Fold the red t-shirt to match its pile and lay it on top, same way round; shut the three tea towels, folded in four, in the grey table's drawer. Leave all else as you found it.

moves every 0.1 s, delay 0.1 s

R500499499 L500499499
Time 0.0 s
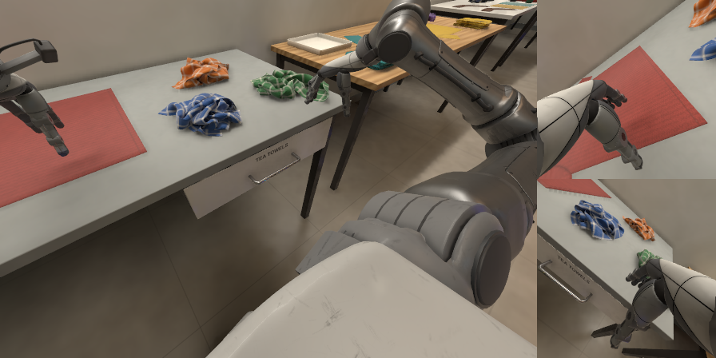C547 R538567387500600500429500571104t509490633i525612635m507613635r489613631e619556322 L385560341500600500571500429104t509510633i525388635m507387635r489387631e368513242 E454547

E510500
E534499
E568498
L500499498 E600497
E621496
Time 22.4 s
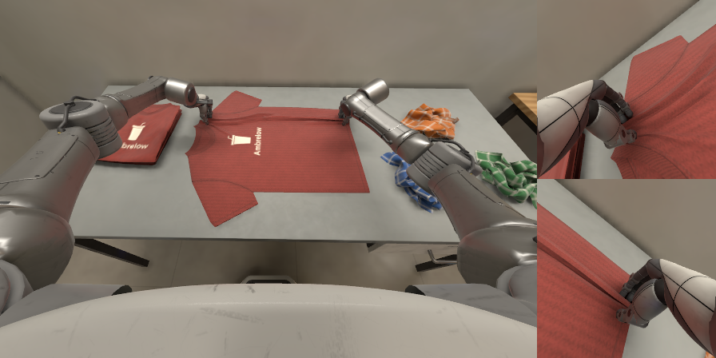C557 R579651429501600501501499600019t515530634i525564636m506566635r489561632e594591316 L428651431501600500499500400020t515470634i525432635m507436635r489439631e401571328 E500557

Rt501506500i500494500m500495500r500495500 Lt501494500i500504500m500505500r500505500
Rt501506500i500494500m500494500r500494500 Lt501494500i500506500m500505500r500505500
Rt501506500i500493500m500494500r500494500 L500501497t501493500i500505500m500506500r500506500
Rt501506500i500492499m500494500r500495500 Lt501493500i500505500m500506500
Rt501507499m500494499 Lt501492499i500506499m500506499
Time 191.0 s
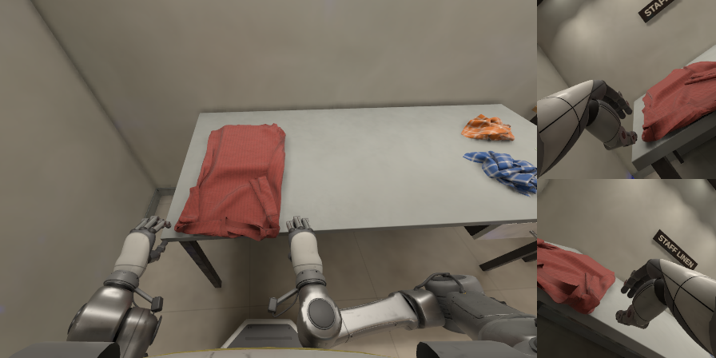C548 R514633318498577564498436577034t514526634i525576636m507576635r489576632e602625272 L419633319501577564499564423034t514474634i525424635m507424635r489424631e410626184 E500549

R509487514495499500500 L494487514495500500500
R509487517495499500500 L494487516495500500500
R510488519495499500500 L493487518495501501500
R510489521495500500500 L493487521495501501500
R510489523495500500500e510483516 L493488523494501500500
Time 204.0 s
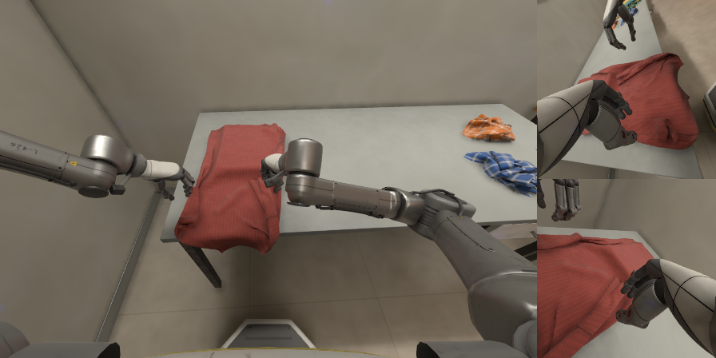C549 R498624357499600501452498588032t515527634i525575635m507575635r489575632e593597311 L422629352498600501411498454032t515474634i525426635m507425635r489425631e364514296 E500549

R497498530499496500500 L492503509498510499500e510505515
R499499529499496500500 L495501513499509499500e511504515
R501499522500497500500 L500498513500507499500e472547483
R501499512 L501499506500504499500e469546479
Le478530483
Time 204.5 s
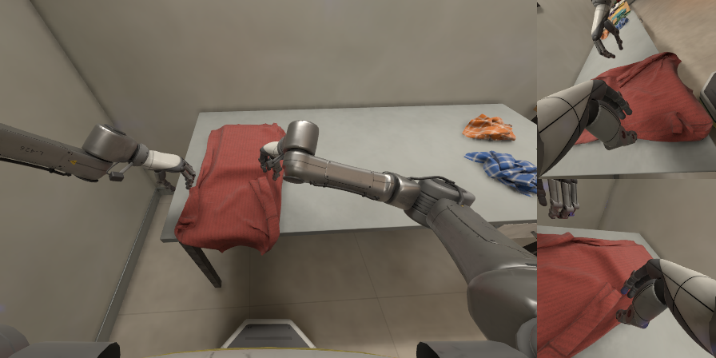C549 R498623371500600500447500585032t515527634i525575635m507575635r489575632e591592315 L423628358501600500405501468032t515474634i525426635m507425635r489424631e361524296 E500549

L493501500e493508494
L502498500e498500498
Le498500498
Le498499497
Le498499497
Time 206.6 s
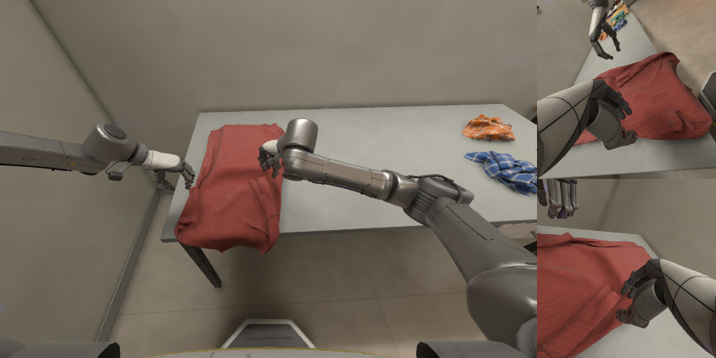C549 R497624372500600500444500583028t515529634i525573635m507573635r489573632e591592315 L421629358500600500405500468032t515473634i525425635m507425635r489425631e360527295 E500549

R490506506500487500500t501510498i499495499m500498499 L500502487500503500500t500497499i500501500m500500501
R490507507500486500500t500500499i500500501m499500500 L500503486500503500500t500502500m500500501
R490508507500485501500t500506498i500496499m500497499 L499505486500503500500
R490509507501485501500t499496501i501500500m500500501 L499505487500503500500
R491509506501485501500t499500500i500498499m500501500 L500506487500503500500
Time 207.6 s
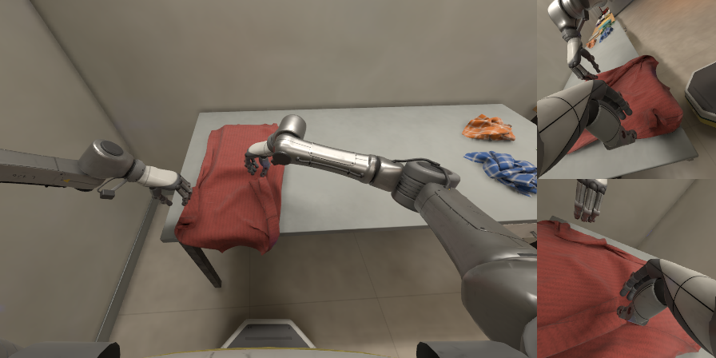C549 R486635379500600500409500541021t516532634i525570636m506570635r489570632e583585322 L420636346500600500402500480030t515472634i525426635m507426636r489425631e356530290 E500549

R492511504501485500500t500499500 L501508490500503500500
R493512503500485500500 L501509491500503500500
R493512503500485500500 L502510492500503500500
R493513502500485500500 L502512493500502500500
R494514502500486500500 L501512494500502500500
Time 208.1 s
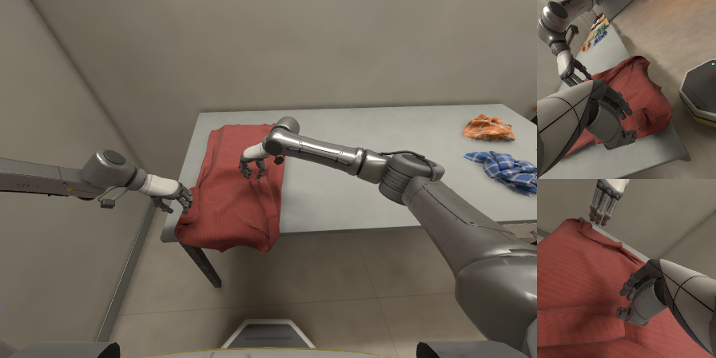C549 R482641381500600500401500517022t515531634i525570636m506570635r489570632e577583325 L420641342500600500401500485030t515472634i525426635m507426636r489425631e356533290 E500549

R495511502500489500500 L501510495500502500500
R497508501500492500500 L501506496
L501503497
R500500498
hold
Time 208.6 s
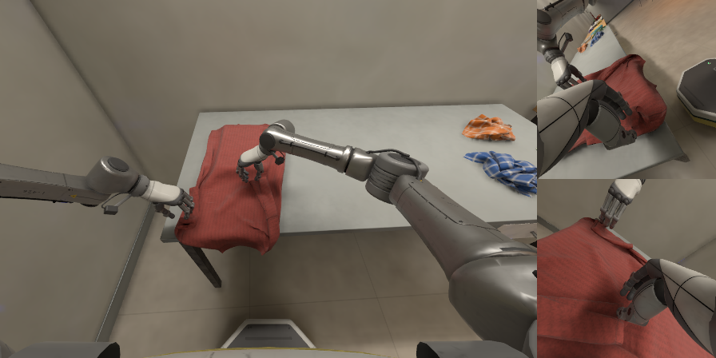C549 R479646382500600500400500502022t515531634i525570636m506570635r489570632e569584327 L420645340500600500401500487030t515472634i525426635m507426636r489425631e356536291 E500549

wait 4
L501498499
hold
hold
hold
R501501499500499500500 L501500499
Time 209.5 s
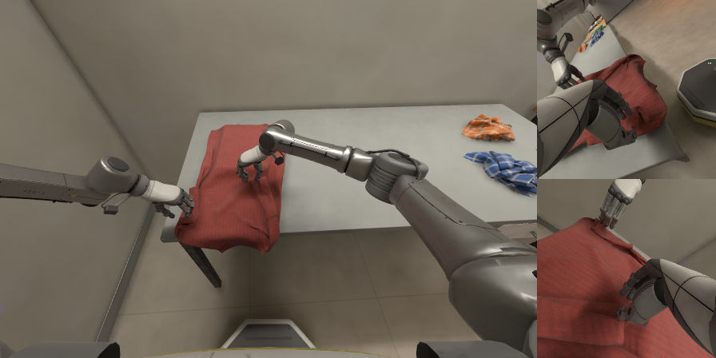C549 R479646382500600500400500502022t515531634i525570636m506570635r489570632e569584327 L420645341500600500401500486030t515472634i525426635m507426636r489425631e356536291 E500549

R501503499 L501502499
R501506499 L502505499
R501508499 L503506499
R501509498 L503507498
R501509498 L502507498
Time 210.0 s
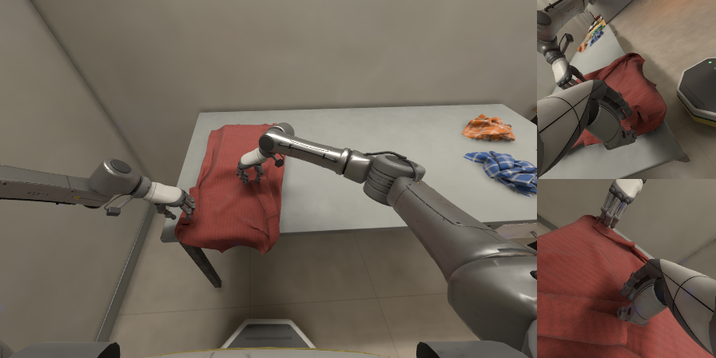C549 R479650382500600500400500501022t515531634i525570636m506570635r489570632e568586326 L421648341500600500401500486030t515472634i525426635m507426636r489425631e356538292 E500549

R501507498 L502505498
R501505498 L502503498
hold
R501500499
hold
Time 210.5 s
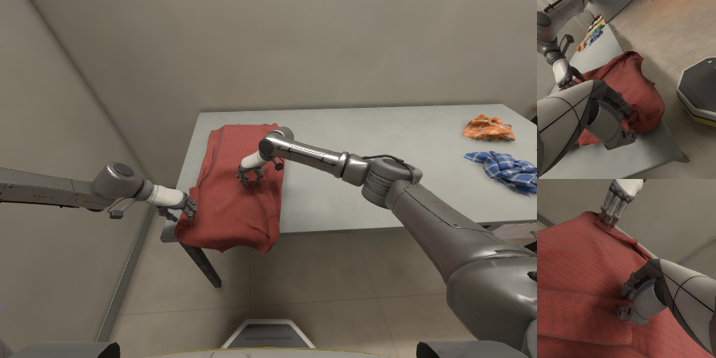C549 R479652382500600500400500501022t515531634i525570636m506570635r489570632e567587326 L421650340500600500401500486030t515472634i525426635m507426636r489425631e356540292 E500549

hold
Rt500502500i500498500m500499500r500498500 L502499499m500503500r500502500
Rt501505500i500495500m500495500r500494500 Lt500497501i500504501m500506500r500505500
Ri500495500 L503499500500501500500m500506500r500505500
Rt501505500i500494500m500495500r500494500 Lt501496500i500505500m500506499r500505500
Rt501505500i500494500m500495500r500494500 L503499499t501495500i500506500m500506500r500505500
Ri500494500m500495500r500494500 Lt501495500i500507500m500506500r500505500
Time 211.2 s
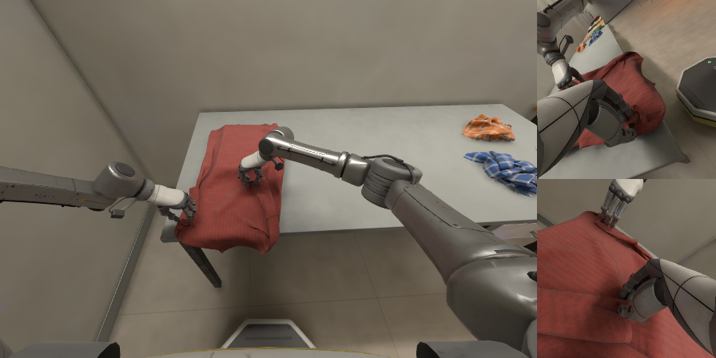C549 R479652382500600500400500501011t516537634i525563636m506564635r489563632e567587326 L422650340500600500401500487020t515468634i525431636m507434635r489432631e357540293 E500549

Rt501505500i500494500m500495500r500494500 L502499499t501496500i500506500m500505500r500505500
Rt501505500i500493499m500495500r500494500 L502499500t501495500i500507500m500506500r500505500
Rt501505500i500492499m500495500r500494500 L503499500t501495500i500507500m500506500r500505500
Rt501506500i500493499m500495500r500495499 L503499499t501495500i500507499m500506500r500506500
Rt501507499m500494499 L503499499t501495500i500508499m500506500r500506500
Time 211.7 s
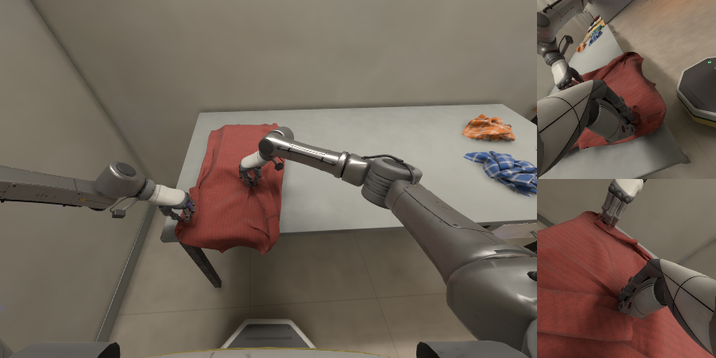C549 R479652382500600500400500501000t517541635i526556636m506557636r489553632e567587326 L423650341500600500401500487002t517461634i525442636m507443636r489440632e357540293 E500549

Rt501508497i498495498m500497498 Lt501495500m500505500r500506500
Rt502520493i497490496m500493496 Lt501494500r500506500
Rt504529489i495486494m499491496 Lt501493499
Rt504533487i495485493m499490496 Lt501492498m500503498
Rt504532487i496484493 Lt502482494i497510497m499506497
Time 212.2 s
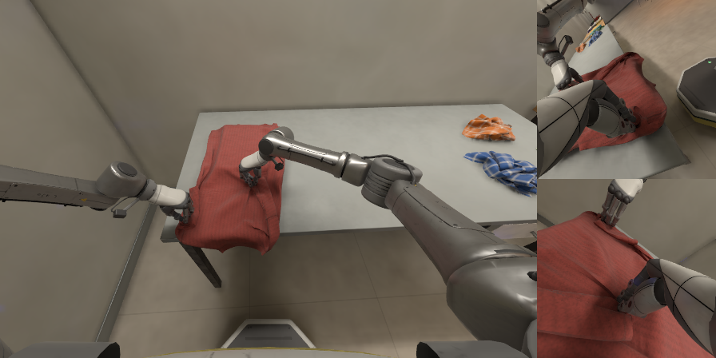C549 R479652382500600500400500501000t517541636i523553635m507555636r489551631e567587326 L423650341500600500401500487000t517458636i526445636m507447637r489449632e357540294 E500549

Rt504532487m499491495 Lt503474489i496515494m499508495
Rt504531487i495488495 Lt503471487i495516493m499508495
Rt504531487 Lt503473488
Rt504531487i496487494 Lt503475489i495518493m499504498
Rt504531487i499485493 Lt503475489
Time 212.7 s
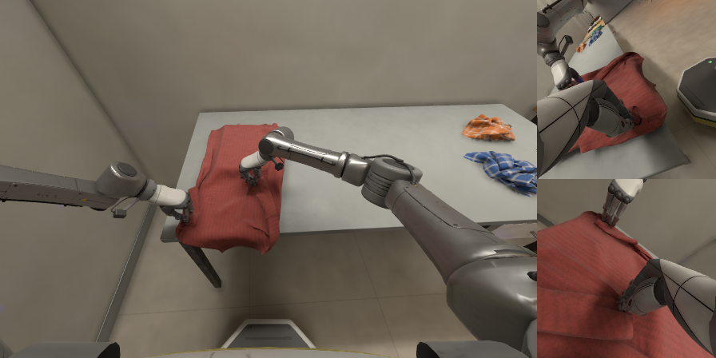C549 R479652382500600500400500501000t517543636i521552635m506555636r489551631e567587326 L423650341500600500401500487000t518453634i520441637m506453633r489449632e357540294 E500549

Rt504530487 L501498499t503475489
R500496498500501501500t503529487i493487494 L501495499t503476489
R500493497t503529487 L499492500t503476489
R499490496501502500500t503529487i493488494e502494503 L498488500t503476489
R498488496501502500500t503529487 L497485500t503476489
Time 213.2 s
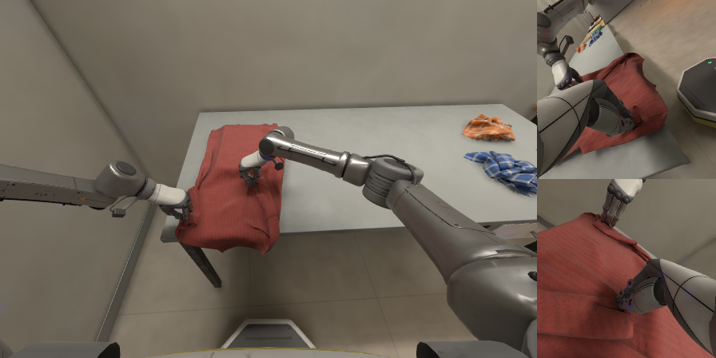C549 R479651382500600500400500502000t517545635i528550635m506556637r489551631e569586326 L423648341500600500401500487000t518452634i523442637m505453633r489449632e357538293 E500549

R498487496500503500500t503528487 L497484500t503476489
R497488495t503528487 L497484500t503476489
R497490494500503500500t503528487 L497484501500499500500t503476489
R497491494500503500500t503528487 L497484501t503476489
R496492493500503501500t503528487 L497484500t503476489
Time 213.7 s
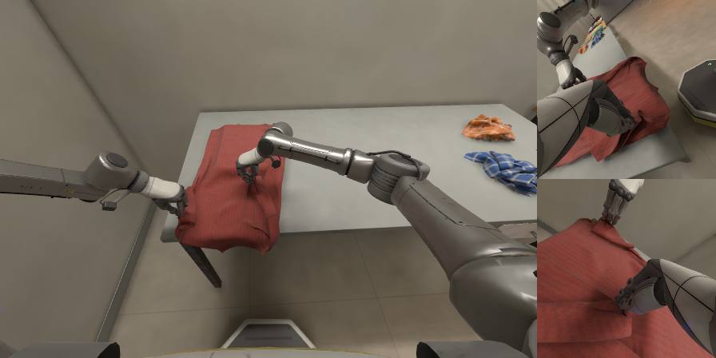C549 R477645380500600500400500507000t518545635i528551635m506557637r489551631e571584326 L421640342500600500401500486000t518452634i523442637m505453633r489449632e355532290 E500549

R496492494500503501500t503528487 L496484500500499500500t503476489
R496493493500503500500t503528487 L496484501t503476489
R496493493500503500500t503528487 L496484501500499500500t503476489
R495494492500503500500t503528487 L496484501t503476489
R495494492500504500500t503528487 L496484502500499501500t503476489
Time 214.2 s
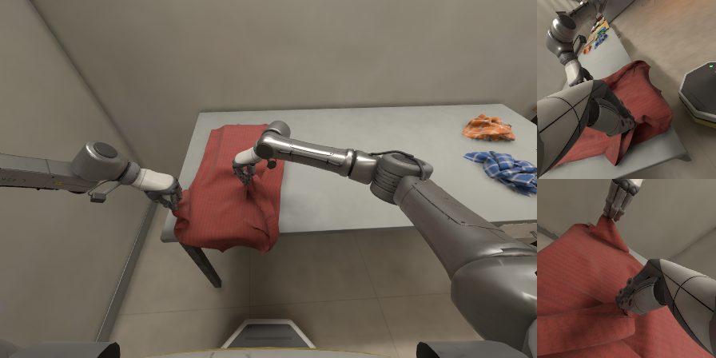C549 R475642377500600500401500512000t518545635i528551635m506557637r489551631e572584326 L418633342500600501401500485000t518452634i523442637m505454633r489449632e355528287 E500549

R495494491500503500500t503528487 L497484502500499501500t503476489
R495495491500503500500t503528487 L497484502500499500500t503476489
R494497491500503500500t503528487 L496484501500499500500t503476489e498499495
R493497490500503501500t503528487 L495485501500499500500t503476489e498498495
R494498492500503501500t503528487 L496488501500499500500t503476489
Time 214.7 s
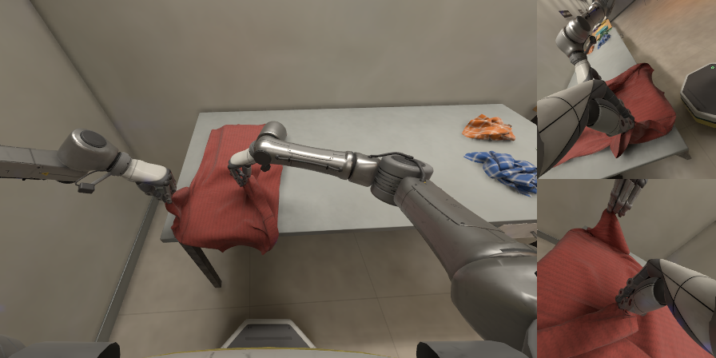C549 R471640372500600500402500519000t518545635i529551635m506557637r489551631e572585326 L415624344500600501401500483000t518452634i523442637m505454633r489449632e353524282 E500549

R497499494500502500500t503528487 L498490501500499500500t503476489
R499499496t503528487 Lt503476489
Rt503528487 Lt503476489
Rt503528487 Lt503477489
Rt503528487 Lt502477489
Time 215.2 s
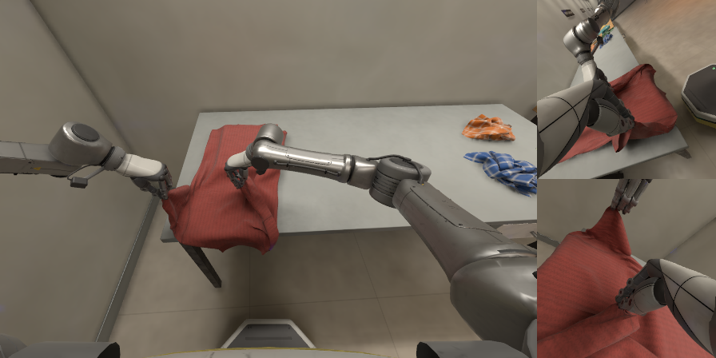C549 R469640371500600500402500521000t518545635i529551635m506557637r489551631e572586325 L414621344500600501402500482000t518452634i523442637m505455632r489449632e353523282 E500549

R501499499t503528487 Lt502477489
Rt503528487 Lt502476489
Rt503528487 Lt503476489
Rt503528487 Lt502477489
Rt503528487 Lt503476489
Rt503528487 Lt502477489
Rt503528487 Lt502477489
Rt503528487 Lt502477489
Rt503528487 Lt502476489
Rt503528487 Lt502477489
Rt503528487 Lt502477489
Rt503528487 Lt502477489
Rt503528487 Lt502477489
Rt503528487 Lt502477489
Rt503528487 Lt502477489
Rt503528487 Lt502477489
Rt503528487 Lt502477489
Rt503528487 Lt502477489
Rt503528487 Lt502477489
Rt503528487 Lt502477489
Rt503528487 Lt502477489
Rt503528487 Lt502477489
Rt503528487 Lt502477489
Rt503528487 Lt502477489
Rt503528487 L502498499t502477489
Rt503528487 Lt502477489
Rt503528487 Lt502477489
Rt503528487 Lt502477489
Rt503528487 Lt502477489
Rt503528487 Lt502477489
Rt503528487 Lt502477489
Rt503528487 Lt502477489
Rt503528487 Lt502477489
Rt503528487 Lt502477489
Rt503528487 Lt502477489
Rt503528487 Lt502477489
Rt503528487 Lt502477489
Rt503528487 Lt502477489
Rt503528487 Lt502477489
R500500498t503528487 Lt502477490
R497501497500501500500t503528487 Lt502477489
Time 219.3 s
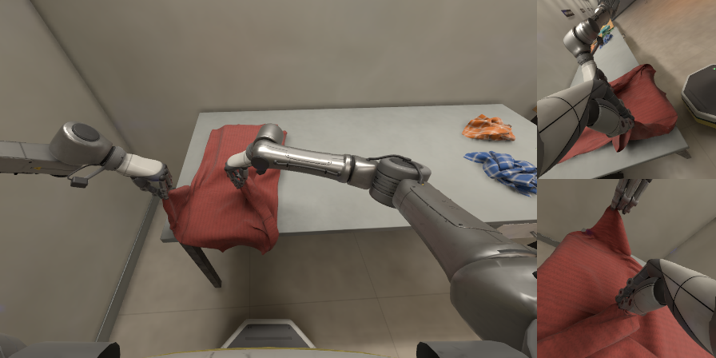C549 R469640371500600500402500521000t518545635i529551635m506557637r489551631e571586325 L415621344500600501402500482000t518452633i523441637m505456632r489449632e353523282 E500549

R493503496500502500500t503528487 Lt502477489
R490505495501503500500t503528487 Lt502477489
R488506494501503500500t503528487 Lt502477489
R488506493500503500500t503528487 Lt502477489
R488506493500504500500t503528487 Lt502477489
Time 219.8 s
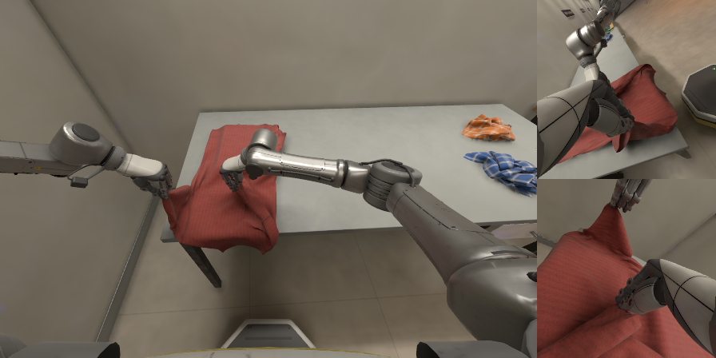C549 R463643369500600500403500526000t518545635i529551635m506557637r489551631e567589325 L415621344500600501402500482000t518451633i523441637m505455632r489449632e353523282 E500549

R489506493500504500500t503528487 Lt502477489
R490506494500503500500t503528487 Lt502477489
R492504495501502501500t503528487 Lt502477489
R495502497t503528487 Lt502477489
R498500498500501500500t503528487 Lt502477489
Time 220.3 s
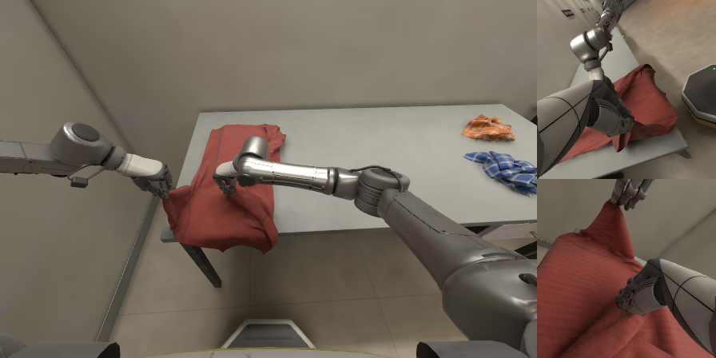C549 R458646366500600500405500530000t518545635i529551635m506557637r489551631e563593323 L415621344500600501402500482000t518451633i523441637m505456632r489449632e353523282 E500549

Rt503528487 Lt502477489
Rt503528487 Lt502477489
Rt503528487 Lt502477489
Rt503528487 Lt502477489i498522491
Rt503528487 Lt502477489
Rt503528487 Lt502477489
Rt503528487 Lt502478490
Rt503528487 Lt502478489
Rt503528487 Lt502478489
Rt503528487 Lt502478490
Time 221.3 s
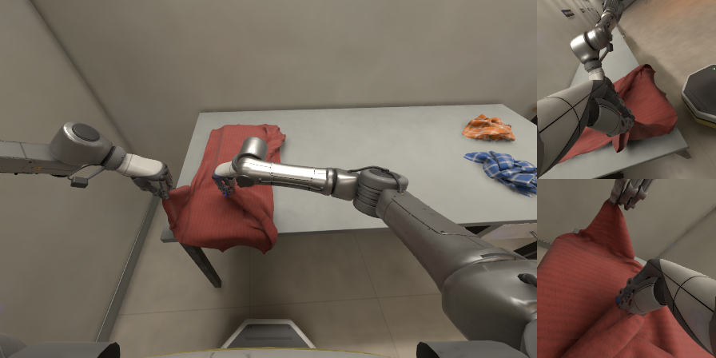C549 R458646366500600500405500531000t518546635i529551635m506557637r489551631e563593323 L415621344500600501402500482000t519450633i524440637m505455632r489449632e353523282 E500549

Rt503528487 Lt502478490
Rt503528487 Lt502478490
Rt503528487 Lt502479490
Rt503528487 Lt502479490
Rt503528487 Lt502479490
Rt503528487 Lt502479490
Rt503528487 Lt502479490
Rt503528487 Lt502479490
Rt503528487 Lt502479490
Rt503528487 Lt502480490
Rt503528487 Lt502480490
Rt503528487 Lt502479490
Rt503528487 Lt502480490
Rt503528487 Lt502480490
Rt503528487 Lt502480490
Rt503528487 Lt502480490
Rt503528487 Lt502480491
Rt503528487 Lt502480491
Rt503528487 Lt502480491
Rt503528487 Lt502480490
Rt503528487 Lt502480490
Rt503528487 Lt502480490
Rt503528487 Lt502480491
Rt503528487 Lt502480491
R502499500t503528487 Lt502480491
R505500502t503528487 Lt502480490
R508501504t503528487 Lt502480490
R511502506t503528487 Lt502480490
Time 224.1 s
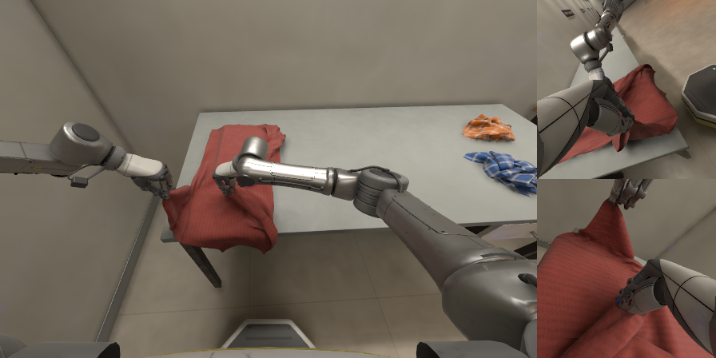C549 R459646367500600500405500531000t518546635i529551635m506557637r489551631e564593323 L415621344500600501402500482000t519449633i524439638m505455632r489449632e353523282 E500549

R513503508t503528487 Lt502480490
R514503509t503528487 Lt502480491
R514503509t503528487 Lt502480491
R514503509t503528487 Lt502480491
R512502507t503528487 Lt502480490
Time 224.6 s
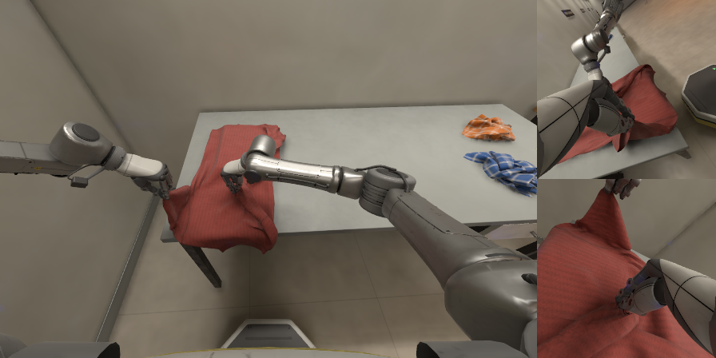C549 R466648372500600500405500531000t518546635i529551635m506557637r489551631e567592323 L415621344500600501402500482000t519449633i524439638m505455632r489449632e353523282 E500549

R510501505t503528487 Lt502480490
R507501503t503528487 Lt502480490
R503500501t503528487 Lt502480490
Rt503528487 Lt502480491
Rt503528487 Lt502480491
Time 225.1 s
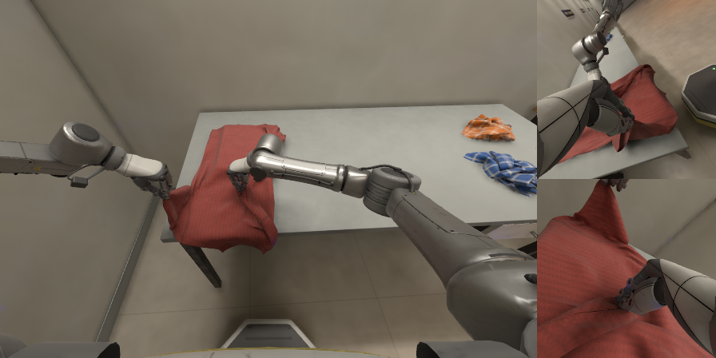C549 R469649374500600500405500531000t518546635i529551635m506557637r489551631e569592323 L415621344500600501402500482000t519449633i524439638m505455632r489449632e353523282 E500549

R501499499t503528487 Lt502480491
Rt503528487 Lt502480490
Rt503526489i493488495m500490495r500501500 Lt502480490
Rt501513494i495496498m500498497r500508501 Lt502480490
Rt498494499i497513501m501510499r500516501 Lt502480491
Rt497482499i498518500m500513498r500518501 Lt502480491
Rt497479500i498520499m500515499r500510499 Lt502480491
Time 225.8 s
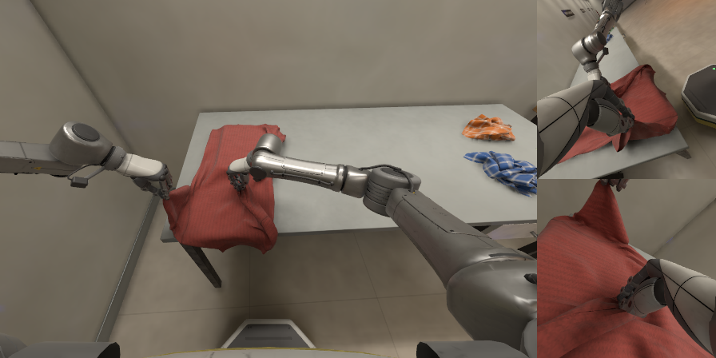C549 R469649375500600500405500531008t517540634i526562635m507566635r489566632e569592323 L415621344500600501402500482000t519449633i524439638m505455632r489449632e353523282 E500549

Rt498487500i499513500m500509500r500508499 Lt502480490
Ri499505500 Lt502480490
Lt502480490
Ri500499500m500499500 Lt502480490
Ri500501500m500500501 Lt502480491
Rt500505500i500499500m500499500r500497500 Lt502480491
Rt501511498i500495499m500498499r500496500 Lt502480491
